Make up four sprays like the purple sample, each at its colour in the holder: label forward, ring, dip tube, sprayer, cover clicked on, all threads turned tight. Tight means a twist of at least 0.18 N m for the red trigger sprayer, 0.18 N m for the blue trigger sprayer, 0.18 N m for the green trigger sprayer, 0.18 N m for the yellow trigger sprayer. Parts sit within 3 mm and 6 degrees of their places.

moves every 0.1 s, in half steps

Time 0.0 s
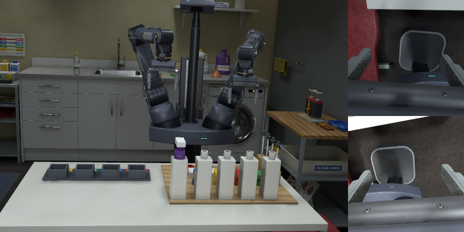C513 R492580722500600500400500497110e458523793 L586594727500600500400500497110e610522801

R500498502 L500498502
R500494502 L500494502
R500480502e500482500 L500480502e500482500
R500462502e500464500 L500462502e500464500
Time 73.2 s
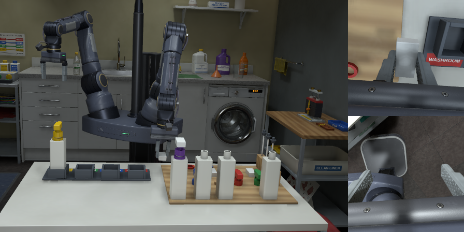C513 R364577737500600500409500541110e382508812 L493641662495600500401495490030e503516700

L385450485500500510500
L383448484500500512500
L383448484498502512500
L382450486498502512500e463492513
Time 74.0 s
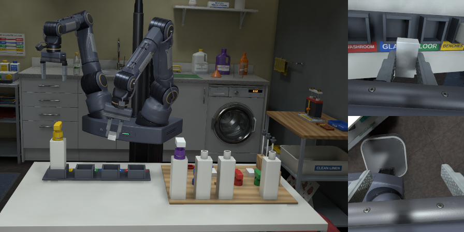C513 R364577737500600500409500541110e382508813 L444621655480598499402480491030e488512705

L385448485498500508500
L387448485498500508500
L384446487
L387450485499500504500
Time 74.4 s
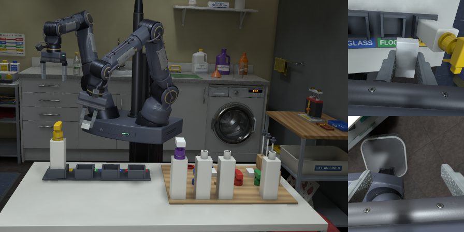C513 R364577737500600500409500541110e382508813 L415608651475597499403475491030e477515704

L393456486499500504500
L404466489
L424482491
L446494493
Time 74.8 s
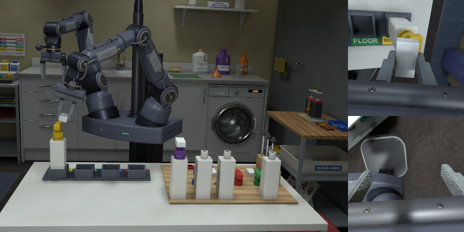C513 R364577737500600500409500541110e382508813 L396603648474597499404474491030e464520702

L468500496
L486502499
hold
L502498500
hold
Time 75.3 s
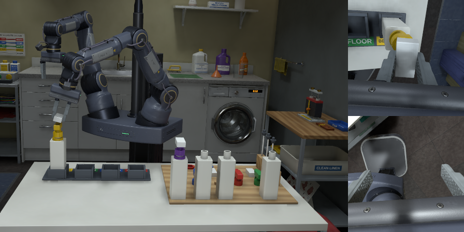C513 R364577737500600500409500541110e382508813 L392603647474597498404474491030e461523701

hold
hold
L504498501
L506498501
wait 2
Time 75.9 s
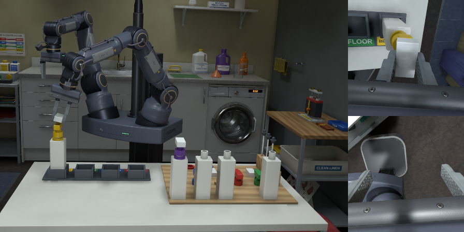C513 R364577737500600500409500541110e382508813 L393603647474597498404474491030e461523701

L502498500
hold
L502502500
L502506500
L502508502500502500500
L502510502
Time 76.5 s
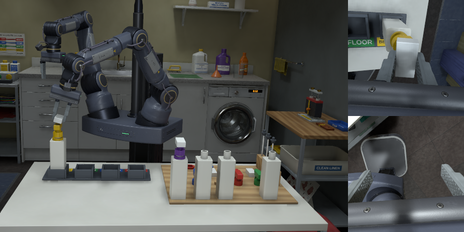C513 R364577737500600500409500541110e382508813 L393604647474597499404474492030e461523701

L504510503
L502508502
L498504502
L494502501498500498500
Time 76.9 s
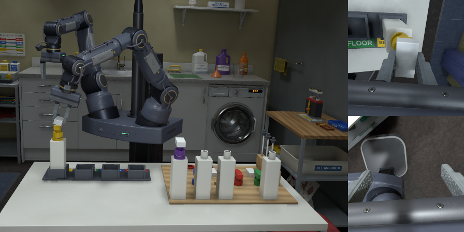C513 R364577737500600500409500541110e382508813 L392606647474597499404474492030e460524700

L494502501501500486500
L496502501501500474500
L500502502502500470500
L502504502502500470500
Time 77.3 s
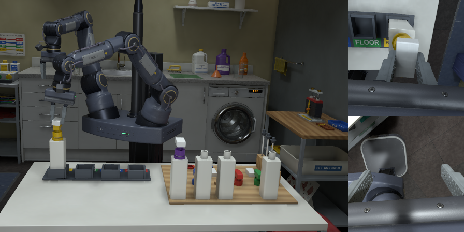C513 R364577737500600500409500541110e382508813 L391607647487599499401487492030e452529701

L504506503500500480500
L505508503500500492500
L505508503
L505510503
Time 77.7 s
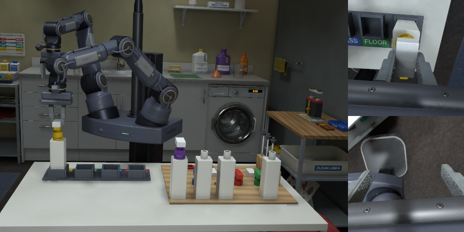C513 R364577737500600500409500541110e382508813 L392609648500600500400500492030e447533701

L504510503
L502510502
L502510502
L502512502
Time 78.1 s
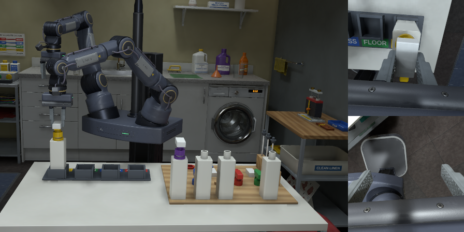C513 R364577737500600500409500541110e382508813 L392610648499600500400499492030e447533701

L502518502
L504522503
L504524503
hold
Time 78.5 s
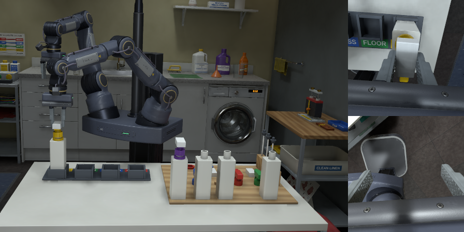C513 R364577737500600500409500541110e382508812 L392610648499600499400499492030e447533700

hold
L504528503
L504532503
L502532502
L502534502
L502536502
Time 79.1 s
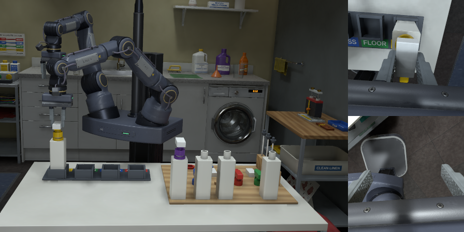C513 R364577737500600500409500541110e382508812 L392611648499600500400499492030e447533700

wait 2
L504522503
L504512503502500498516
L502510502
hold
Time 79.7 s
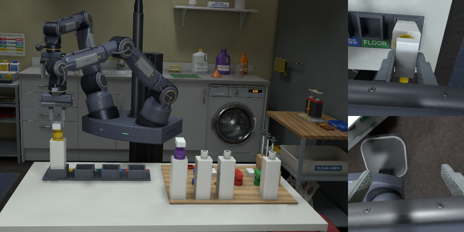C513 R364577737500600500409500541110e382508812 L392612648500600501400500492038e447534700

hold
hold
L504496503
hold
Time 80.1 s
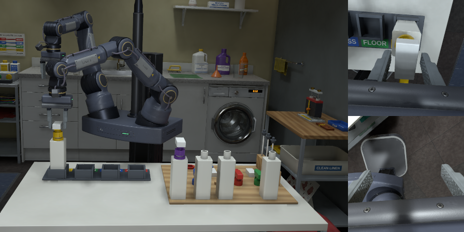C513 R364577737500600500409500541110e382508813 L392612648500600501400500492046e447533700

hold
L502474500500500500524
L506452501
L523446499
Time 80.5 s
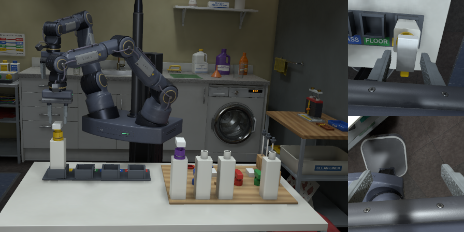C513 R364577737500600500409500541110e382508813 L392606648500600501400500492046e448532701

L544454495
L575470491498500502500
L602486488496500501500
L624498484494500499500
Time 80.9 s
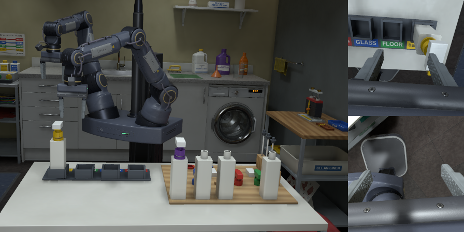C513 R364577737500600500409500541110e382508813 L410600645499600498400499492070e459523703

L630506482492500498500
L630508482490498498500
L634508483488498498500
L632508482486500497500
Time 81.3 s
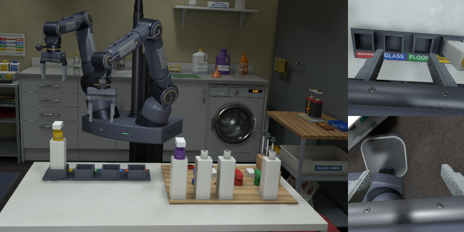C513 R364577737500600500409500541110e382508813 L439602641500600490400499491070e476514707

L632508482486500499500
L637510481486498499500
L632510482486498497500
L630510482484500497500
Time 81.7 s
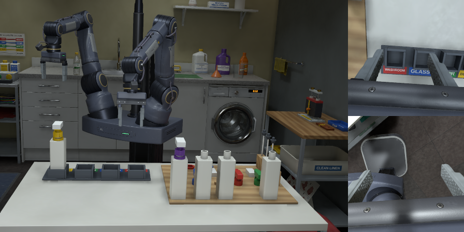C513 R364577737500600500409500541110e382508813 L468605637501598479400499491070e492509711

L633510480484500497500
L632510482486498497500
L632512482488498500500
L630514484490500500500
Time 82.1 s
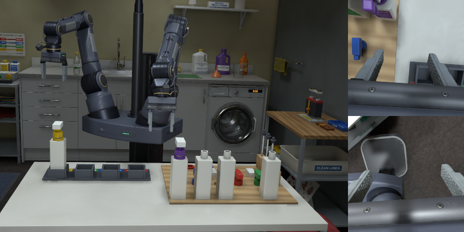C513 R364577737500600500409500541110e382508812 L497608632502595470400499490070e504508715

L630514484492500498500
L631516478494498499500
L624516470496498499500
L600516461
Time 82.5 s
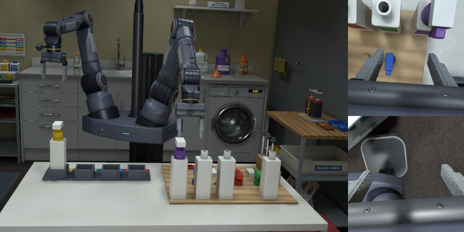C513 R364577737500600500409500541110e382508812 L524611627503594466401499490070e511511711

L577514452
L548510455
L526506464
L510502482
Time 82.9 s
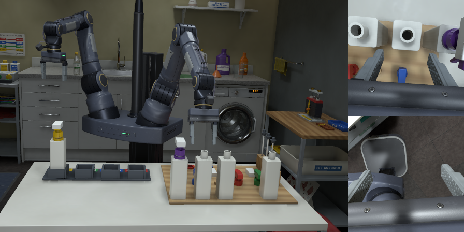C513 R364577737500600500409500541110e382508812 L534614618503594467401499490070e514517702

hold
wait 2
L500498502
hold
hold
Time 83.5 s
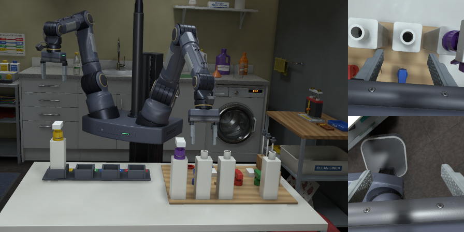C513 R364577737500600500409500541110e382508812 L534614617503594466401500490070e514517701

L497498504
hold
hold
hold
L501518494498500498500
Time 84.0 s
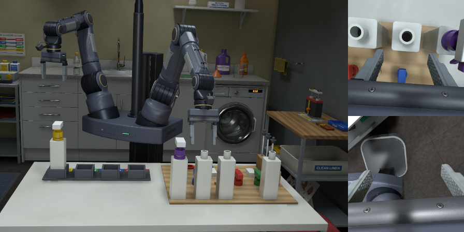C513 R364577737500600500409500541110e382508812 L533614617503594466401500490070e513517701

L501540486
L502556482
L504558480
L504556480
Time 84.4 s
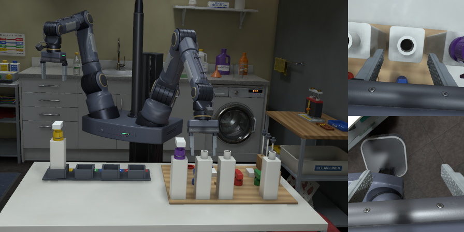C513 R364577737500600500409500541110e382508812 L534623614504594466401500490070e513523694

L501550484
L500538488
L500526492498500500482
L501516496
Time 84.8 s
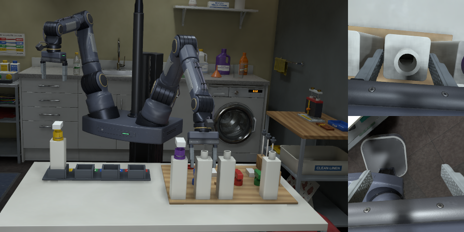C513 R364577737500600500409500541110e382508813 L534634610504594466401501490070e514528688

L500510498
hold
hold
hold
